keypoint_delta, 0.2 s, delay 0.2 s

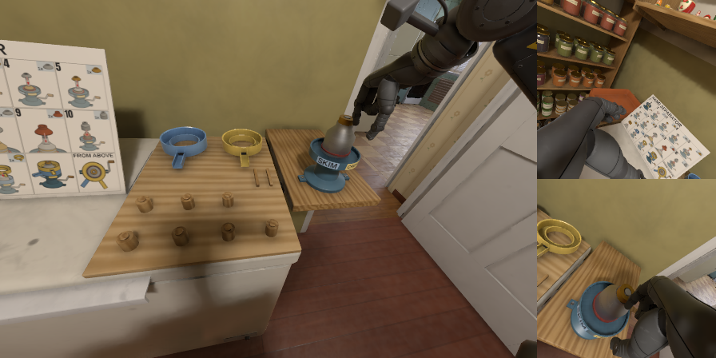R 216 137 365, 0 100 2, -11 -2 99, 31, tips 14 13 124, 14 74 125, 7 44 74, -10 40 66, -21 39 59. L -364 -94 -97, 6 46 89, 100 1 -8, 96, tips 15 12 123, 21 -106 124, 4 -106 125, -13 -107 122, -28 -104 102. Base. Head -20 24. Camera 329, 6 64 77, 100 -10 0

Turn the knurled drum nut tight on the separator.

R465499514499501495498501504t500500500i502510501m500500500r500500500l500500500 L500500499499500500499500500 B500500500
